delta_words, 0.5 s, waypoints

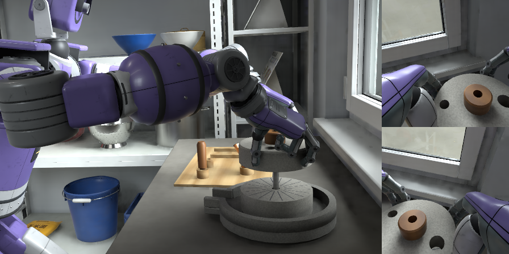R 162 216 753, 4 90 44, 99 3 -15, 80, tips -4 0 121, 19 101 124, 3 89 126, -10 42 56. L 177 214 856, -7 90 -42, -100 -3 9, 76, tips -7 -1 121, 16 -97 124, 2 -88 125, -12 -84 122. Base. Camera 373, -1 20 98, 100 5 0

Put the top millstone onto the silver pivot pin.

R left 1 down 13 away 17 tipaway 1 ccw 2 tipright 1 close 14t518525502i504483503m504487499r500500500 L left 6 down 13 near 13 tipnear 1 cw 1 close 14t521475502i504517502m502507499r500500500 B500500500
